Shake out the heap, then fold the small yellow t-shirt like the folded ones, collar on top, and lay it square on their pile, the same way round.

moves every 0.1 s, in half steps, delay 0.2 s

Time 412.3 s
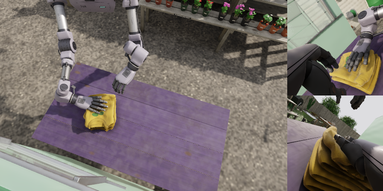C566 R425780355544589491587455482030t556604574i531645593m505653601r480645597l456621587e379735440 L468735369479596479564530571047t515485624i523422625m505422625r486422622l465422610e489751454

Rt499500500l500500499
hold
Rl500500499
hold
Rm500500501
Rl499504494
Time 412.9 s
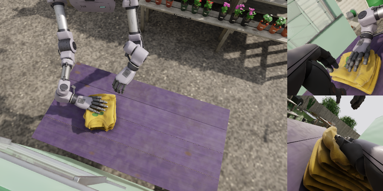C566 R425780355544589491587455482029t555604574i530644596m505653601r480645597l456619589e379735440 L468735369479595479564530571047t515485624i523422625m505422625r486422622l465422610e489751454

Rl499505493
Rl499505492
Rt501500500l499503495
Rl500500499
hold
Rl500499500
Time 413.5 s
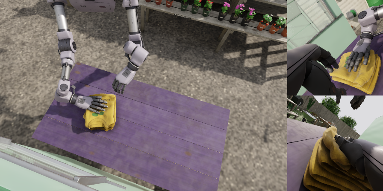C566 R425780355544589491587455482030t555604574i530644596m505654602r480645597l456622585e379735440 L468735369479596479564530571047t515485624i523422625m505422625r486422622l465422610e489751453

hold
Rm500499500l500501499
Rt499500500l499504494
Rl499504494
Rl499503495
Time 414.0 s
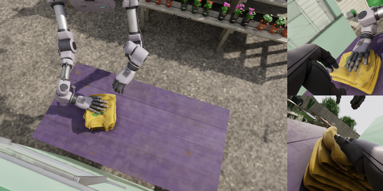C566 R425780355544589491587455482029t556604574i530644596m505653602r480645597l456620589e379735440 L468735369479595479564530571047t515485624i523422625m505422625r486422622l465422610e489751453

Rt500500501l500500499
hold
Rm500500501
Rl500500499
hold
Rl499504494
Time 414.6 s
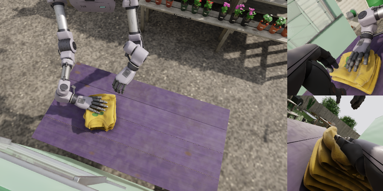C566 R425780355544589491587455482030t556604575i530644596m505654601r480645597l456620589e379735440 L468735369479596479564530571047t515485624i523422625m505422625r486422622l465422610e489751453

Rt500500499l499505493
R499504502l499505493
Rl499503495
R500506500l500500499
hold
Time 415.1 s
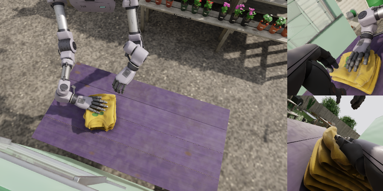C566 R425780356544589491587455482029t555604574i530644596m505654602r480645597l456621586e379735440 L468735369479595479564530571047t515485624i523422625m505422625r486422622l465422610e489751453

Ri500499501m500499501l500501498
R501506503l500500499
Rl500501498
R499506502l500501498
R499508502l499504494
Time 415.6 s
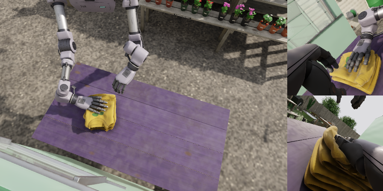C566 R425781355545589491587454482029t555604574i530643596m505654602r480645597l456619589e379735440 L468735369479595479564530571047t515485624i523422625m505422625r486422622l465422610e489751454

Ri500499501l499504493
Rr500499501l499504493
Ri500499502l499502494
Rl499503493
Rt499500500
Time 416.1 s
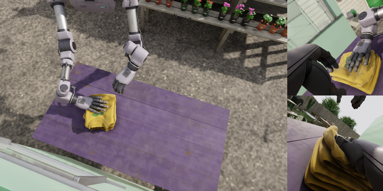C566 R425781355545589491587454482030t555604574i530644596m505654601r480645597l455623584e379735440 L468735369479595479564530571047t515485624i523422625m505422625r486422622l465422610e489751454

Rt498500500l500501500
Rt497501500m500498502
R501504503t496501501i500498502l500498504
R499496502t496501501r500498501l501497504
R499486502t498501500
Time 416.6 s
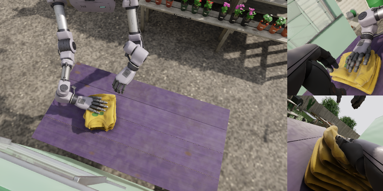C566 R425781355545589491587454482029t552604574i530644597m505653602r480645597l455625582e379735440 L468735369479595479564530571047t515485624i523422625m505422625r486422622l465422610e489751454

R499480502
R502474501500500500500t501500500
R500470500t504499500i500501499m500501499r500501499
R501468498t505499500r500502499
R500470500
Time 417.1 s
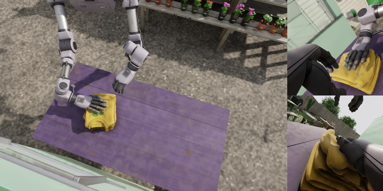C566 R425776356545589491587455482026t551605574i530642598m505652603r480643598l456622585e380736441 L468735370479596479564530571047t515485624i523422625m505422625r486422622l465422610e489751453

R500472500500502500500
R497474501500504500500t501499500
R495474502502506501500
R488474503501508503500
R482472506499510502500
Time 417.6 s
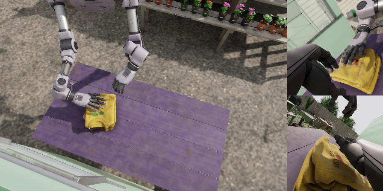C566 R424768356544589490587455480029t555604574i530643597m505653602r480645597l456622585e381738443 L468735370479596479564530571047t515485624i523422625m505422625r486422622l465422610e489751453

R475474507499510502500
R470476509501510503500t500501500
R464476509501510503500
R459476511501510503500
R456478512501510503500
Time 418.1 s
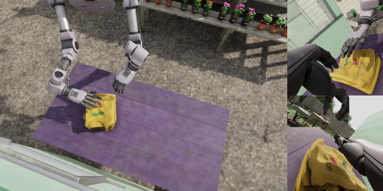C566 R417761357541590486586457472029t556604574i530643597m505653602r480645597l456622585e380743447 L468735369479596479564530571047t515485624i523422625m505422625r486422622l465422610e489751453

R455478514501510503500
R453478513501512503500
R451476514502512501500
R451478512502510501500
R454478511501510503500
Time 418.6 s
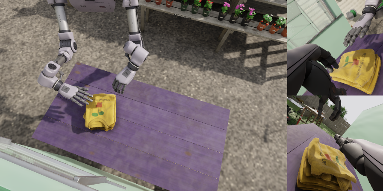C566 R406756361538591483583459463029t556604574i530643597m505653602r480645597l456622585e375746450 L468735370479595479564530571047t515485624i523422625m505422625r486422622l465422610e489751453

R456478512501510503500
R462478512501510503500
R467478512501512503500
R473476508501512503500
R477476508504512502500
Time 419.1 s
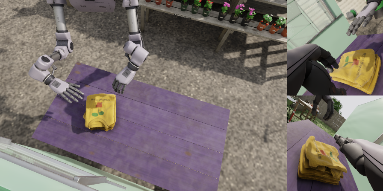C566 R394749364534592480580461454029t556604574i530643597m505653602r480645597l456622585e367750454 L468735370479595479564530571047t515485624i523422625m505422625r486422622l465422610e489751453

R481478509506512500500
R484478513506512500500
R485478515506512500500
R487478516506514500500
R489480517506514500500
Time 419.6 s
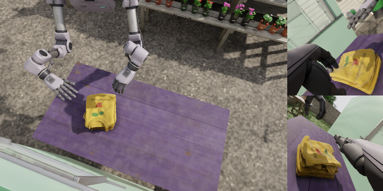C566 R389744367531593480575463445029t556604574i530643597m505653602r480645597l456622585e365750454 L468735370479595479564530571047t515485624i523422625m505422625r486422622l465422610e489751453

R491482516506512500500
R493480517504510500500
R493480517504510500500
R495482517506510500500
R495484517506510500500
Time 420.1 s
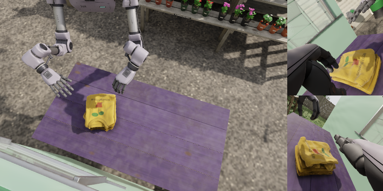C566 R386739371529594481568466435029t556604574i530643597m505653602r480645597l456622585e365751456 L468735369479596479564530571047t515485624i523422625m505422625r486422622l465422610e489751453

R497484516504510500500
R498486514504508500500
R498486514504508500500
R497488512504508502500
R500490511502506501500
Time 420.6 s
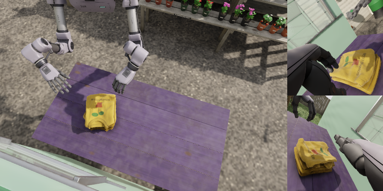C566 R385734375527595483562469428029t556604574i530643597m505653602r480645597l456622585e367752456 L468735370479596479564530571047t515485624i523422625m505422625r486422622l465422610e489751453

hold
hold
R500500500502500501500
hold
hold
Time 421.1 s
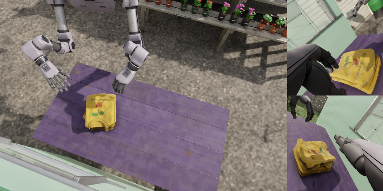C566 R385733377527595483559470425029t556604574i530643597m505653602r480645597l456622585e369752456 L468735370479596479564530571047t515485624i523422625m505422625r486422622l465422610e489751453

L494506500503498499500t500498500i500501500m500502500r500502500
L486510496503496499500t500494500i500505500m500505500r501506500l501504500
L481514494504494500500t500491500i499508500m500508500r501509500l501507500
L481516494504494500500t500489500i499510500m500510500r501510500l502510500
R500500500 L481518494504494500500t500489500i499510500m500511500r501511500l502510500
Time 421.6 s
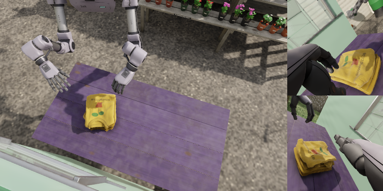C566 R385733377526595484559471425029t556604574i530643597m505653602r480645597l456622585e369751456 L466736369480596480563528572041t515481624i523425625m505426625r487425622l466424610e486751453

L479520493505494498500t500498500i500502500m500501500r500505500l501506500
L479522493505494498500t500490497i500505499m500503499r500505500l501506500
L477522493507492499500t499500500i500501500m500502500l501502500
L479522493507492499500t500497500i500503500m500505500l501503500
L479522493507492499500i500502501
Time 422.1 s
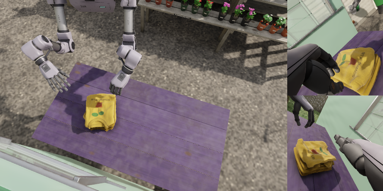C566 R385733377526595484559471425029t556604574i530643597m505653602r480645597l456622585e369751456 L461741368482597484559524577018t515468623i522436625m505435625r488437622l468436610e476752453

L480524496507492499500t501497500i500501500m500501500
L482526497507492499500t502483494i499508497m500505498
L484526497507492499500t500501500i500501500m500501500
L486526498507492499500t500498500i500501500m500501500
L487524501505490498500t500494498i500504499m500502499
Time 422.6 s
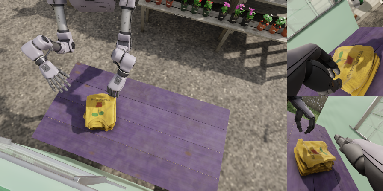C566 R385733377526595484559471425029t556604574i530643597m505653602r480645597l456622585e369751456 L456748366484598489553518583004t516460622i522441624m505441624r488438622l469438610e467751454

L488524502505490498500t499504502i500499501m500499501
L490522502505490498500t499506502i500498501
L493522501505490498500m500498501
L494522500505490498500
L494522500504492500500
